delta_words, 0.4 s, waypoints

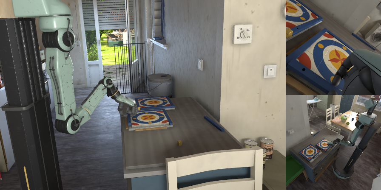R -111 569 1499, 0 100 3, 100 0 9, 5, tips 22 38 128, 24 70 130, 8 54 76, -14 52 67. Base. Camera 617, -1 27 96, 100 5 0

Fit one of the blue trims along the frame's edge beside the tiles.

R down 6 close 5t501506497i501495497m500500500r500500500 B500500500
